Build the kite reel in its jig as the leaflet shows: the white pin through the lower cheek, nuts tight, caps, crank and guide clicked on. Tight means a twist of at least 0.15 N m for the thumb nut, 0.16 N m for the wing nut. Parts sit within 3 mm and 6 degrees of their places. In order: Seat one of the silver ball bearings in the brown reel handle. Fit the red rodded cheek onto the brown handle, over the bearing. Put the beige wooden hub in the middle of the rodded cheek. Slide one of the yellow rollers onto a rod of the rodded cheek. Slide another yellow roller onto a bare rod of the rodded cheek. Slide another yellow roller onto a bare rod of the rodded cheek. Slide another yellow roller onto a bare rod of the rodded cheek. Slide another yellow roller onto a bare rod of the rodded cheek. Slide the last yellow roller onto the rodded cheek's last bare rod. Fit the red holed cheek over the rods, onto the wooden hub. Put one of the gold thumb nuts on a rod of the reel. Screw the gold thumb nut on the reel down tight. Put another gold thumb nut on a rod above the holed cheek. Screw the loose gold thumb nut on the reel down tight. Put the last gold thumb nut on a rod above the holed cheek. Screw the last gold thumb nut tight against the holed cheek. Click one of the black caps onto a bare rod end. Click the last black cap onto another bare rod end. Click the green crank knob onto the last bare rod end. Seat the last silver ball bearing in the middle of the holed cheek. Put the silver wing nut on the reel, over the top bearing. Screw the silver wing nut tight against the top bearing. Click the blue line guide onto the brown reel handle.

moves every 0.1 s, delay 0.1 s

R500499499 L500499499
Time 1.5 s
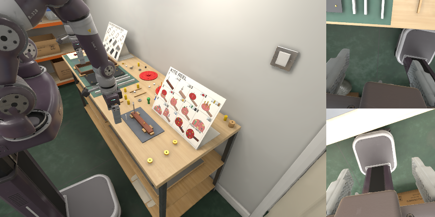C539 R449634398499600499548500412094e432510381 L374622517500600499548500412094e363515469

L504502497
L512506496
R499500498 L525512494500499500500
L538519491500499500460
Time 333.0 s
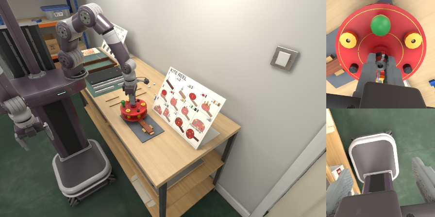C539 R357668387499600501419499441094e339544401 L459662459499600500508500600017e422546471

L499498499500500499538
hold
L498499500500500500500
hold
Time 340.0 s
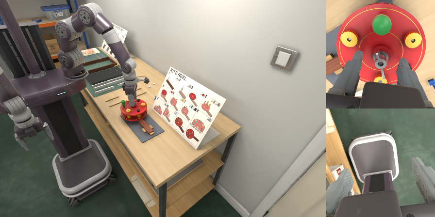C539 R357668387499600501419500441094e339544401 L459661459499600500507500600055e422546471

L499499501500487499500
L499499501500464499500
L498499500499447500500
L498499500499442500500
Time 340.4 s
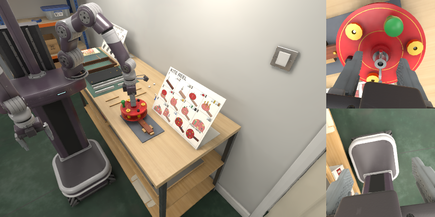C539 R357668387499600501419500441094e338544401 L459661459500600500471500596055e422546471

L499499500500442500500
L499499500500442501500
L499499500500442500500
L499499500500442500500
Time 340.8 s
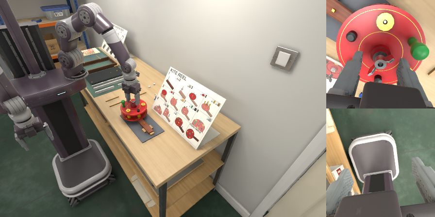C539 R357668387499600501419500441094e338544401 L459661459500600500404500528055e422546471

L499499500500441500500
L499499501500441500500
L499499501500442500500
L499499500499442500500
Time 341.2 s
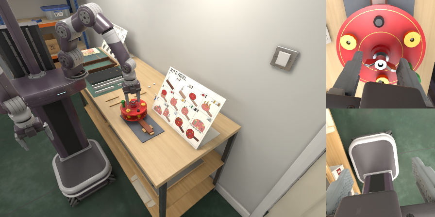C539 R357668387499600501419500441094e338544401 L459661460500600500412500452055e422546471

L499499500499442500500
L498499500500442500500
L498499500500442500500
L499499500500441500500
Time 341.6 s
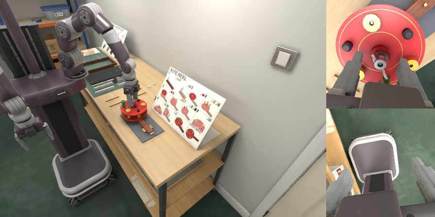C539 R357668387499600501419500441094e338544401 L459661459500600500492500400055e422546471

L499499501499441500500
L499499500499442500500
L499499500500442500500
L499498500500442500500
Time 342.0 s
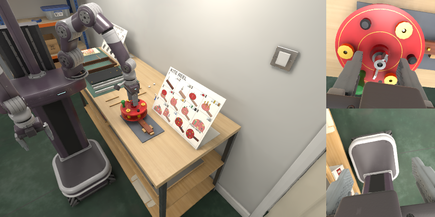C539 R357668387499600501419500441094e338544401 L459661459500600500564500423055e422546471

L499498500500442500500
L498499501500441500500
L498499501500441500500
L499499500499442499500
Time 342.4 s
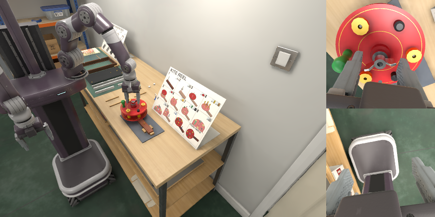C539 R357668387499600501419500441094e338544401 L459661460499600500600501502055e422546471

L499499500500442499500
L499499500500442500500
L499499500500455500460
L499499500500479500460
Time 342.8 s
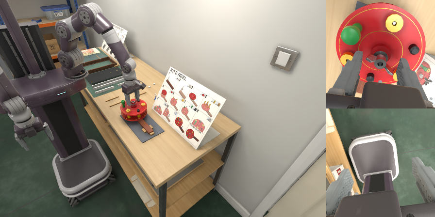C539 R357668387499600501419500441094e338544401 L459661459500600500559500581041e422546471

L499499500500495500460
hold
hold
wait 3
L499499500500525500508
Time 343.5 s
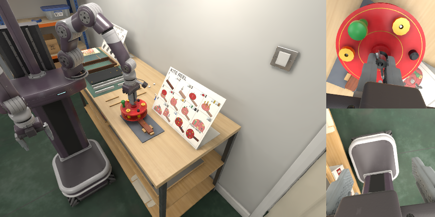C539 R357668387499600501419500441094e339544401 L459661459500600500555500583016e422546471

L499499500500550500500
L499499500500558499500
L499499500500558499500
L499499501500558500500
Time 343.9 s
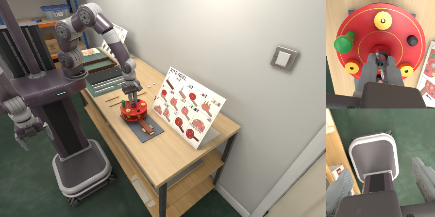C539 R357668387499600501419500441094e339544401 L459661459500600500596500528016e422546471

L499499501500558500500
L499499500500558500500
L499499500500559500500
L499499500500559500500
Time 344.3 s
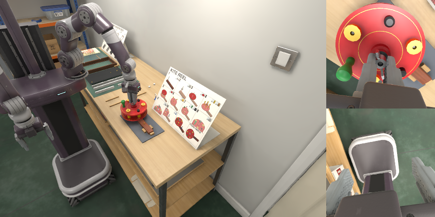C539 R357668387499600501419500441094e339544401 L459661459500600500588500453016e422546471

L499499500500558500500
L500499500500558500500
L500499500500559500500
L500499500500559499500
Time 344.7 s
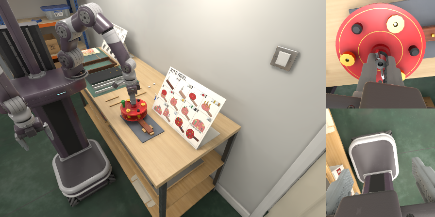C539 R357668387499600501419500441094e339544401 L459661459499600500519500402016e422546471

L500499500500559499500
L500499500500558499500
L500499500500558499500
L500499500500559500500
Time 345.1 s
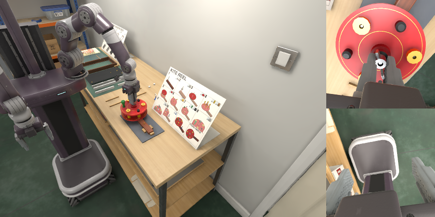C539 R357668387499600501419500441094e339544401 L459661460499600500436499423016e422546471

L499499500500559500500
L499499499500558499500
L499499499500558499500
L499499500500559500500
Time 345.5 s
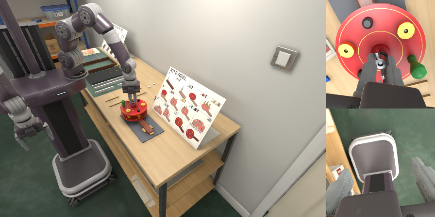C539 R357668388499600501419499441094e339544401 L459661460499600501401499513016e422546471

L499499500500559500500
L499499500500558500500
L499499500500558500500
L499499500499559500500
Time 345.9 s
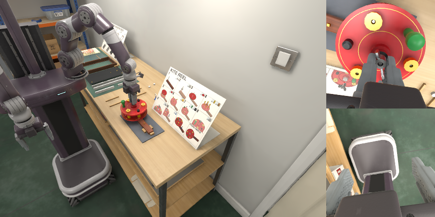C539 R357668387499600501419499441094e339544401 L459661460499600501447499585016e422546471

L499499500499555500500
L499499500500534499500
L499499500500512499500
hold
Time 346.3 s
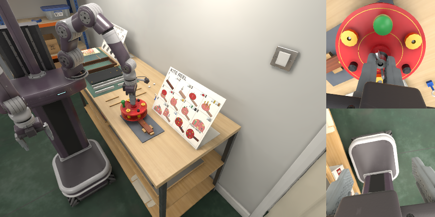C539 R357668387499600501419500441094e339544401 L459661459500600501508499600016e422546471

hold
L499499500500500500539
hold
hold
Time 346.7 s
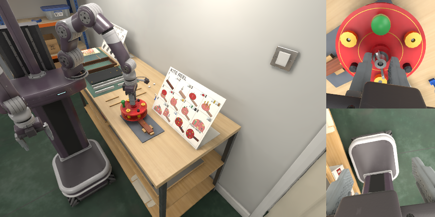C539 R357668387499600501419500441094e339544401 L460661459500600501509499600055e422546471

hold
L498499501500496500500
L498499501500475500500
L499499500500453500500
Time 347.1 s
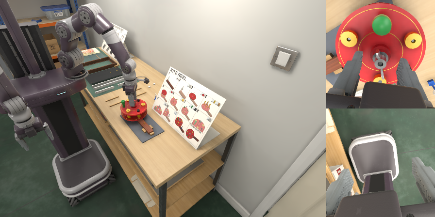C539 R357668387499600501419500441094e338544401 L459661460500600501501499600055e422546471

L499499500500444500500
L499499500500442499500
L499499500500441499500
L498499500500442500500
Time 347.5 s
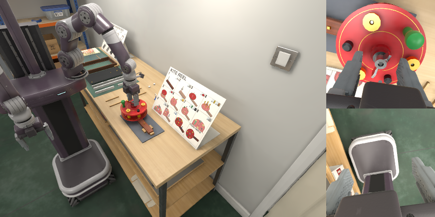C539 R357668387499600501419500441094e338544401 L459661459500600500419500559055e422546471

L498499500500442500500
L499499500500442500500
L499499501499442500500
L499499501499442500500
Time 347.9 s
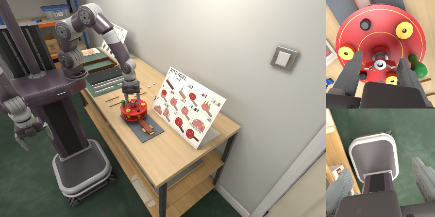C539 R357668387499600501419500441094e338544401 L459661459500600500403500474055e422546471

L499499500500442500500
L499499500500441500500
L499499500500442500500
L499499500500442500500
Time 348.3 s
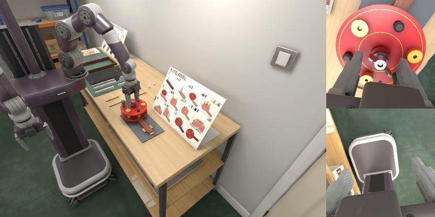C539 R357668387499600501419500441094e338544401 L459661460500600500459500409055e422546471

L499499500500442500500
L499498500499442500500
L499498500499442500500
L498499500500441500500
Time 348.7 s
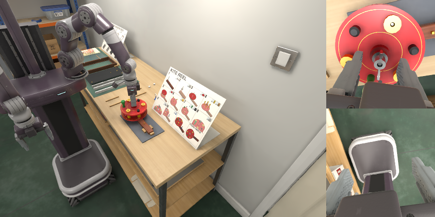C539 R357668387499600501419500441094e338544401 L460661459499600500544500410055e422546471

L498499500500442500500
L499499500500442500500
L499499501500441500500
L499499501500442499500
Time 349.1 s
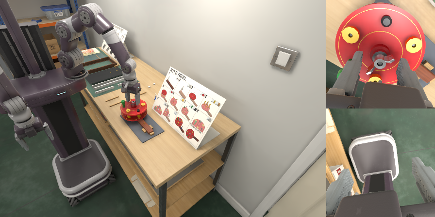C539 R357668387499600501419500441094e338544401 L459661459499600500598501478055e422546471

L499499500500442499500
L499499500500442500500
L499499500500442500500
L499499500500446500460
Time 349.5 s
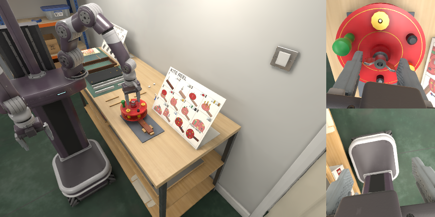C539 R357668387499600501419500441094e338544401 L459661459499600500585500552055e422546471

L498499500500466499460
L499499501500488499460
L499499500500498500483
hold
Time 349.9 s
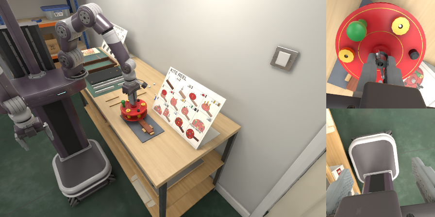C539 R357668387499600501419500441094e338544401 L459661459500600500557500582016e422546471

hold
hold
hold
hold
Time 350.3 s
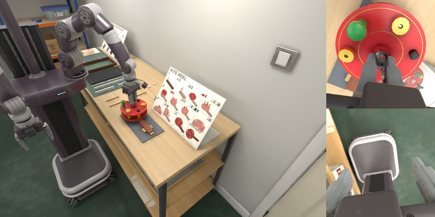C539 R357668387499600501419500441094e339544401 L459661459499600500557500582016e422546471

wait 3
L499499501500525500508
L499499501500550500500
L499499501500558500500
L499499501500558500500
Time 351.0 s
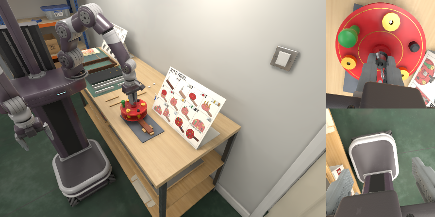C539 R357668387499600501419500441094e338544401 L459661459499600500588500547016e422546471

L499499501500558500500
L499499500500559500500
L499499500500559500500
L499499500500558500500
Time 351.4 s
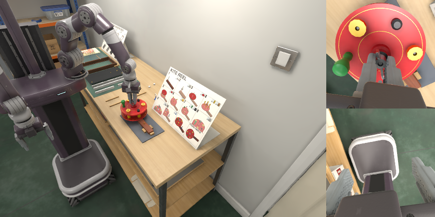C539 R357668387499600501419500441094e338544401 L459661459499600500592501461016e422546471

L499499501500558500500
L500499501500558500500
L500499500500558500500
L499499500500559500500
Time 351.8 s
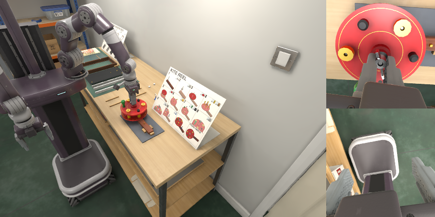C539 R357668387499600501419500441094e339544401 L459662460499600500528500404016e422546471

L499499500500559500500
L500499500500558500500
L500499500500558500500
L500499500500558499500
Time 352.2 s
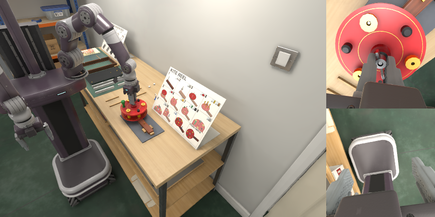C539 R357668387499600501419500441094e339544401 L459662460499600500444499417016e422546471

L500499500500559499500
L500499500500559500500
L499499499500558500500
L499499499500558500500
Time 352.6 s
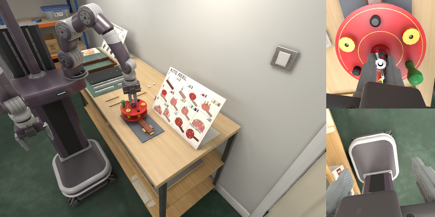C539 R357668387499600501419500441094e339544401 L459662460499600501400499492016e422546471

L499499500500559500500
L499499500499558500500
L499499500499558500500
L499499500500559499500
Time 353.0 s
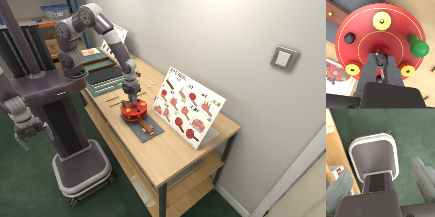C539 R357668387499600501419500441094e339544401 L459662460499600501430499572016e422546471

L499499500500559499500
L499499500500554500500
L499499500500533500500
L498499500500512500500
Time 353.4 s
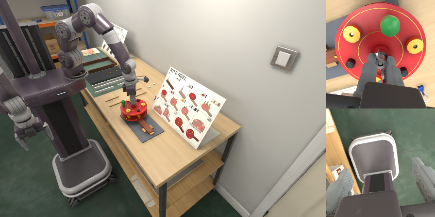C539 R357668387499600501419500441094e339544401 L460662459500600501504499600016e422546471

hold
hold
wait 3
L498499501
hold
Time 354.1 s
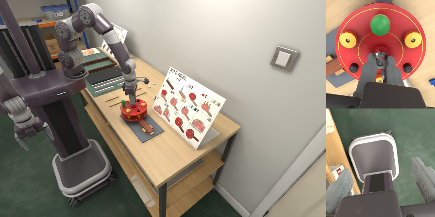C539 R357668387499600501419499441094e339544401 L459662459500600501509499600016e422546471

hold
L497499501500500500539
hold
hold
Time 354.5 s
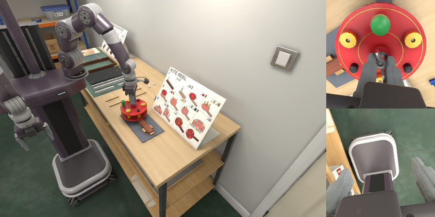C539 R357668387499600501419500441094e338544401 L459662460500600500509500600046e422546471

L499499500
hold
hold
L499499500500487500500
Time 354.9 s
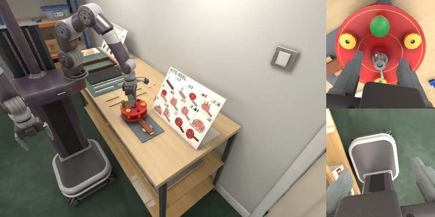C539 R357668387499600501419500441094e338544401 L459662460500600501509499600055e422546471

L499499500500463500500
L499499500500447500500
L499499501500442499500
L499499501500442499500
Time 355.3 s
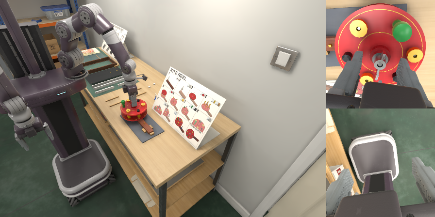C539 R357668387499600501419500441094e338544401 L459662460500600501443499582055e422546471

L499499500500442500500
L499499500500441500500
L499499500500442500500
L498499500500442500500
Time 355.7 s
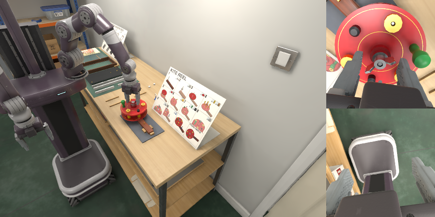C539 R357668387499600501419500441094e338544401 L459662460500600501402499519055e422546471

L498499500500441500500
L499498500500442500500
L499498500500442500500
L499499501500441500500
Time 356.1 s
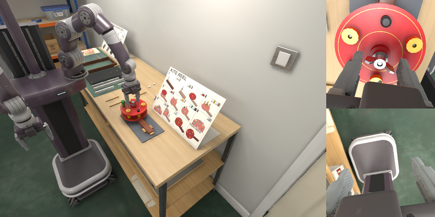C539 R357668387499600501419500441094e338544401 L459662460499600501431500428055e422546471

L499499501500442500500
L499499500500442499500
L499499500500442499500
L499499500499442500500
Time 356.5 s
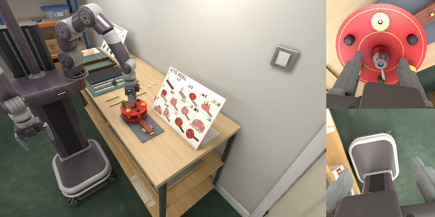C539 R357668387499600501419500441094e338544401 L459662460499600501501501400055e422546471

L499499500499442500500
L499499500500441500500
L499499500500442500500
L499499500500442500500
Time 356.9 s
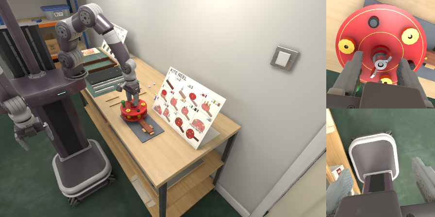C539 R357668387499600501419500441094e338544401 L459662460499600500578501438055e422546471

L498499500500442500500
L499499500500442499500
L499499500500442499500
L498499500500441500500
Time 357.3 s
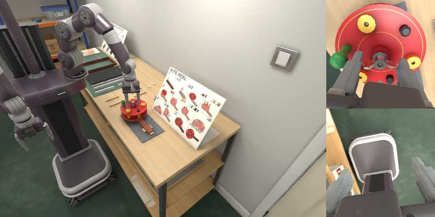C539 R357668387499600501419500441094e338544401 L459662460500600500598500521055e422546471

L498499501500442500500
L499499501500455500460
L499499500500478500460
L499499500500495500460
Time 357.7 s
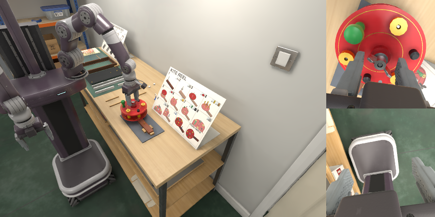C539 R357668387499600501419500441094e338544401 L459662460499600500557500582020e422546471

L499499500500501499480
hold
hold
L499499501500500500500
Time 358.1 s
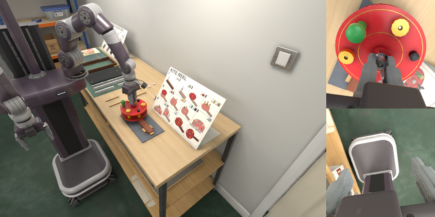C539 R357668387499600501419500441094e339544401 L459662460500600500558500582016e422546471

hold
hold
L499499500500520499508
L499499500500541499500
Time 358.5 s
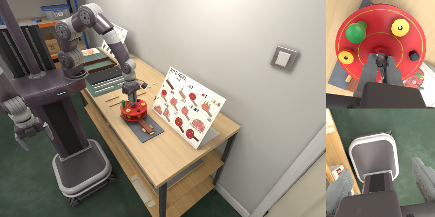C539 R357668387499600501419500441094e338544401 L459662460500600500567500574016e422546471

L499499500500548500500
L499499500500548500500
L499499500500548500500
L499499500500548500500
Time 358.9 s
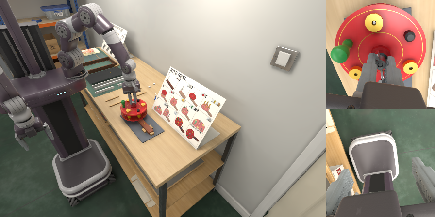C539 R357668387499600501419499441094e339544401 L459662460500600500598500520016e422546471

L498499500500548500500
L498499500500548500500
L498499500500548500500
L498499500500548500500
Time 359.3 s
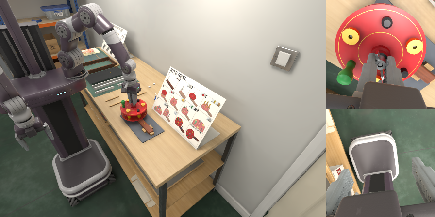C539 R357668387499600501419499441094e339544401 L459662460500600500581500442016e422546471

L498499500500548500500
L498499501500548500500
L498499501500548500500
L498499501500545500500
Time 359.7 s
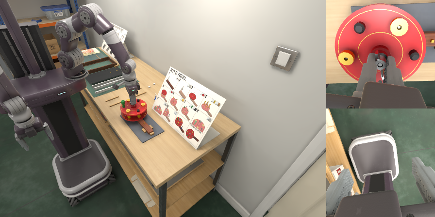C539 R357668387499600501419500441094e338544401 L459662459500600500531500405017e422546471

L498499501500529500500
L498499501500512500508
L498499500500505500508
hold
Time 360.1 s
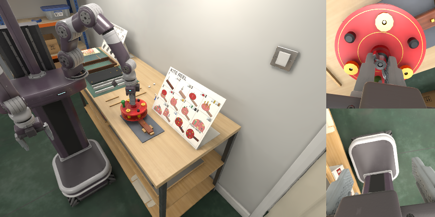C539 R357668387499600501419500441094e338544401 L459662460499600499499499400021e422546471

L498499500500502500508
hold
L498499500500502500500
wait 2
L498499501500502500514
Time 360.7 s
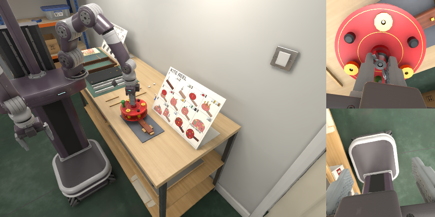C539 R357668387499600501419499441094e338544401 L459662460499600500498500400022e422546471

hold
hold
hold
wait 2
L499499500
